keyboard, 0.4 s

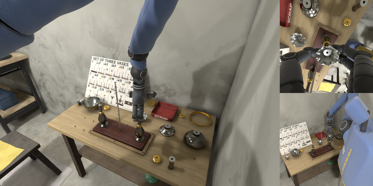R -13 572 653, -1 100 -2, -12 -2 -99, 24, tips 0 -24 158, 15 22 160, -15 23 160. Base. Camera 1493, -1 54 84, 100 2 0

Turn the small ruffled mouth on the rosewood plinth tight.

> a2 q42 x1
